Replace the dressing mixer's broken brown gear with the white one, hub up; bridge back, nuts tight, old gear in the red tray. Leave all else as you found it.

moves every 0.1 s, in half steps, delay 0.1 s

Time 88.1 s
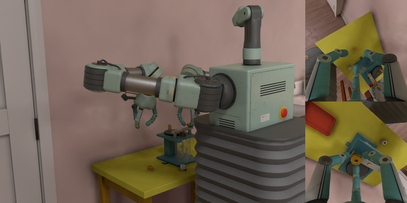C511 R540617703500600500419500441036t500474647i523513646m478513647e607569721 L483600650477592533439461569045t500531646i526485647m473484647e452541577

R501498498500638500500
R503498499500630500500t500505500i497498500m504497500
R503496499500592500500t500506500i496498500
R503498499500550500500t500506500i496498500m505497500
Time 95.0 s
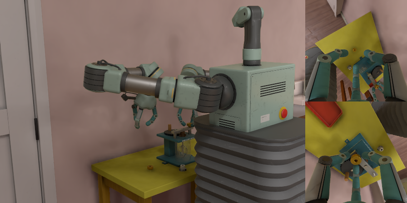C511 R540616702500600500439500421035t500474646i522512646m478513647e607565721 L483600650477592533439461569045t500531646i526485647m473484647e452541577

R503498499500636500500
R501498498500636500500
R501498498500630500500t500504500i497498500m504498500
R501498498500594500500t500505500i496498500m505497500
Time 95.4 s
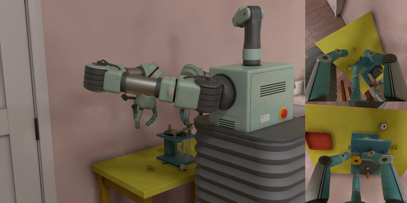C511 R540616702500600500400500490035t500475646i522512646m478513647e606572720 L483600650477592533439461569045t500531646i526485647m473484647e452541577

R503498499t500505500m505497500
Rt500505500i496498500m505497500
Rt500502500i496498500m505497499
Rt500499500i498499500m501500499
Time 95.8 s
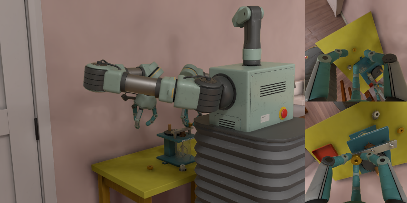C511 R540617703500600500402500521025t500480647i518510647m483510647e606575720 L483600650477592533439461569045t500531646i526485647m473484647e452541577

Rt500504498i496498498m505497497
Rt500508497i492495496m509494496
R503496499500498500500m509494496
R503496499500486500500
R504494497499466502500t500506497
R504494497499428502500e501486503
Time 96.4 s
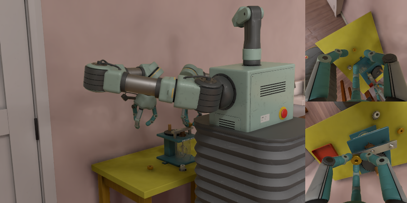C511 R540617703500600500402500519023t500481647i517510646m484510647e606574720 L483600650477592533439461569045t500531646i526485647m473484647e452541577

R504494497500392500500
R503494499500368500500t500506497i492494496m510495495
R503494499500362500500t500507497i492494495m511494494
R503494499500360500500t500508497i491493495m512494494
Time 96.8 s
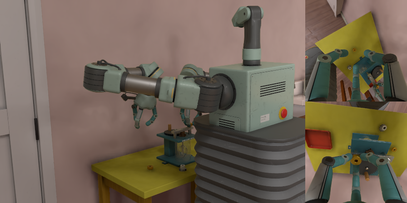C511 R540616702500600500406500466023t500481646i516510646m483509647e606571721 L483600650477592533439461569045t500531646i526485647m473484647e452541577

R503494499502360501500
R503492499502358501500
R503492499500358500500
R503492499500358500500
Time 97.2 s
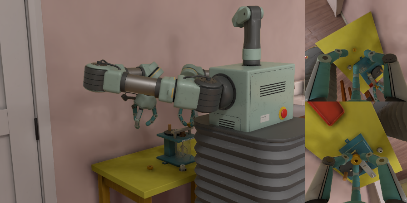C511 R540616702500600500462500408022t500481646i516510646m483509647e607564722 L483600650477592533439461569045t500531646i526485647m473484647e452541577

R503492499500360500500
R503492499499360502500
R503492499500360500500
R503492499500358500500
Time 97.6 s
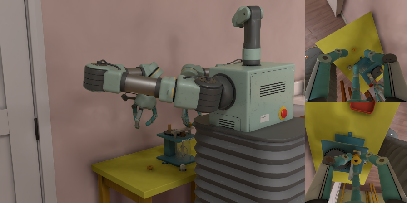C511 R540616702500600500543500410022t500481646i516510646m483509647e608557722 L483600650477592533439461569045t500531646i526485647m473484647e452541577

R503492499500358500500
R504496497500358500500e495476497
R501498498500360500500
R501498498500358500500
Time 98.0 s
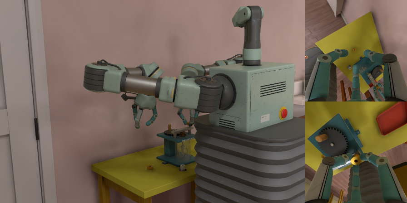C511 R540615703500600500596500472022t500481646i517510646m484509646e608551722 L483600650477592533439461569045t500531646i526485647m473484647e452541577

R501498498500358500500
R503496499499358502500
R504496497499360502500
R504496497500360500500
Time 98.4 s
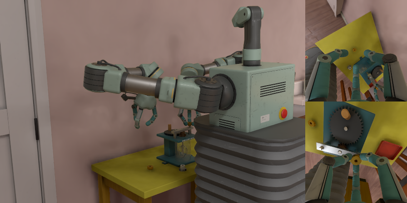C511 R540616703500600500585500552022t500481646i517509646m484509646e607546721 L483600650477592533439461569045t500531646i526485647m473484647e452541577

R503496499502358501500
R501496498502358501500
R503496499500358500500
R501496498500360500500
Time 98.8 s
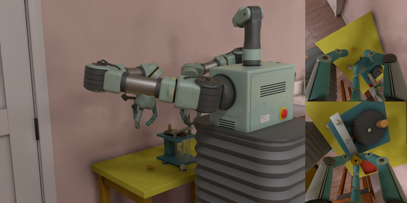C511 R540615702500600500508500600022t500481646i517509646m484509646e606541720 L483600650477592533439461569045t500531646i526485647m473484647e452541577

R503496499500360500500
R501496498500358500500
R503496499500366500500
R503498499500404500500
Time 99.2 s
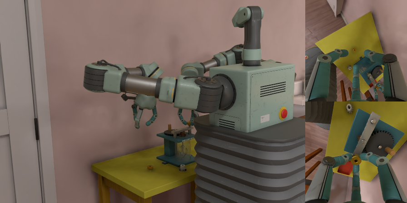C511 R540615702500600500439500580022t500481646i517509646m484509646e606538720 L483600650477592533439461569045t500531646i526485647m473484647e452541577

hold
R503498499500484500500
Rt500506498i494495497m508496497
hold
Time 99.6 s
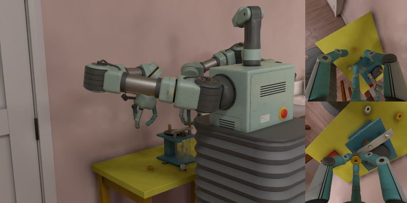C511 R540615703500600500412500547022t500481646i517509646m484509646e606536719 L483600650477592533439461569045t500531646i526485647m473484647e452541577

R501494498 L504498500
R502478501502504501500 L516500512496502498500
R503462508503510504500 L535504530494502495500
R505466536506528507500 L559508552488502492500
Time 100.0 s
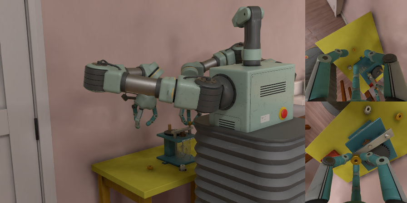C511 R540614703500600500412500548023t500480647i517509646m483509647e606536719 L484601651478592532439461569045t500531646i526485647m473484647e452541578

R507486565509548513500 L580512573485502490500
R509514588510566516500 L594514587481502489500
R511538594508574517500 L599516591482502487500
R509556588503578512500 L599516589482502487500
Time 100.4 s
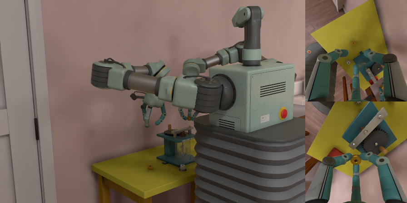C511 R540611711494600505426492567023t500480647i517509646m483509647e611535720 L495603661483595525438470573045t500531646i526485647m473484647e457541597

R505570578497578507500 L598516586482502487500
R502580570492578503500 L597516586482502487500
R503586563489576499500 L597516586482502487500
R502590561488576497500 L594516587482502487500
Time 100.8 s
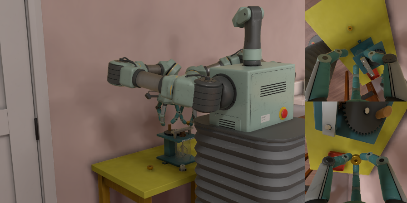C511 R541623726492599507464490593023t500480647i517509646m483509647e614545722 L513606677491599513437484576045t500531646i526485647m473484647e469543619

R503590559489576495500t500508496i492495496m509495496 L591518583484502488500
R501590558489576495500t500509496i491494495m510494495 L573528566487502490500
R502588552492570494500m511494495 L552540545491502491500
R502580538495552496500 L525546521
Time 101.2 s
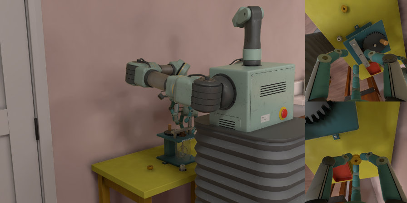C511 R542639737497600502509498600022t500481646i517509646m483509647e609557722 L529610691498600502438497578045t500531646i526485647m473484647e485546635

R501568521497532496500 L510546507t500496500i496502500m504502500
R500552509 L501542498i495503500m504503500
R500540500t500506497i494495497m507495496 L500536496t500496500m504503500
R501522498 L500522496t500496500i495503500m505503500
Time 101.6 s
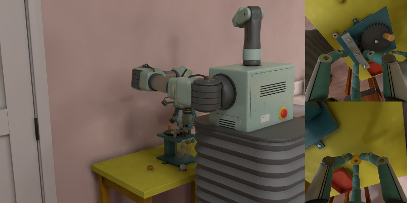C511 R542652743500600499533501594022t500481646i517509646m484509647e604566721 L532618694500600500438500578040t500528646i524486647m476486647e488552639

R501510498502500501500 L501510498t500496500i495503500m505503500
Ri494496497m508496497 Lt500496500i495503500m505503500
Lt500496500i495503500m505503500
Lt500501500i500501500m505503500
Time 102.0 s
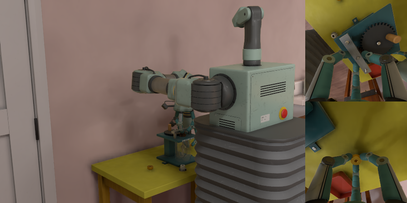C511 R542656743500600500534500594022t500480646i517509646m483509647e604569720 L532621694500600500438500578029t500524646i519489647m481489647e488555639

Lm505503499
Lm506504499
Lt500495499i494503498m503503498
Lt500491497i490506496m506505496
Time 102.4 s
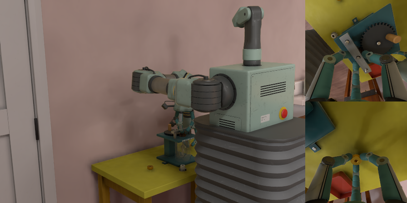C511 R542656743500600500534500594022t500481646i517509646m483509647e604569720 L532621694500600500438500578027t500525647i519489647m485490647e488555639

R500496496 L498498495t500488496i487507494m509507494
R500494496 Li491507496
Li494507497
Lt500491496i497507497m506508496
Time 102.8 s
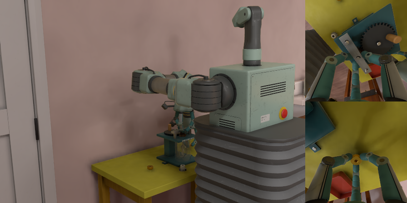C511 R542655743500600500534500594022t500481646i517509646m483509647e604569720 L532622694500600500438500578019t500523646i512491645m488491645e488555639

Li497508497
hold
Lt500490496i497508497m504508497
R500498496
R498500495
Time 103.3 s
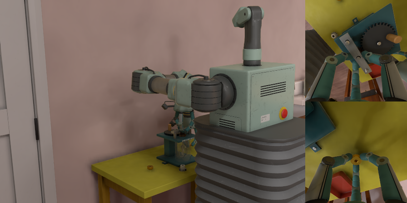C511 R542655743500600500534500594022t500481646i517509646m483509647e604569720 L532622694500600500438500578019t500523647i512492645m488492645e488555639

R498504495 Li498508497m503508497
R500506496
R500508496
R500510496
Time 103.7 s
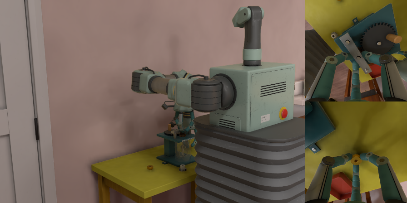C511 R542657743500600500534500594022t500481646i517509646m483509647e603569720 L532622694500600500438500578019t500524647i512492645m488492645e488555639

R500510496 Lt500489496i499508498m502508497
R499510497
R499510497
R501514498
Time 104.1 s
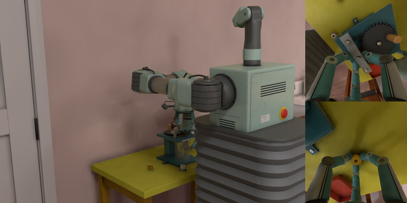C511 R542658743500600500534500594022t500481646i517509646m483509647e603571720 L532622694500600500438500578020t500524647i512492645m487492645e488555639

R502496496t500508497i492494496m510494495 L499498497
hold
hold
hold
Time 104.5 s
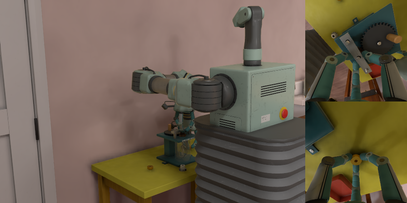C511 R542658743500600500534500594022t500481646i517509646m484509646e603571720 L532622694500600500438500578020t500524647i512492645m487492645e488555639

hold
hold
Rt500504498i495497498m505497498 L499478497
Rt500501500i499500500m501500500 L499456497
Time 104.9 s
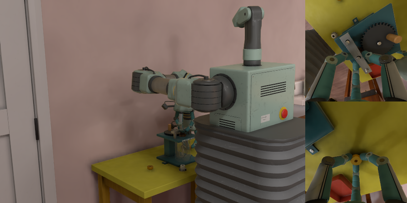C511 R542658743500600500534500594022t500481646i517509646m484509646e603571720 L532622694500600500438500578020t500524647i513492645m487492645e488555639

Rt500499500i501501500m499501500 L499432497
Rt500497500i502501500m498501500 L494424495502500501500t500490496i492505496m508505496
Rt500496500i503501500m497502500 L468432489505500503500
R499494497t500501500i500499500m500499500 L434448484511500505500
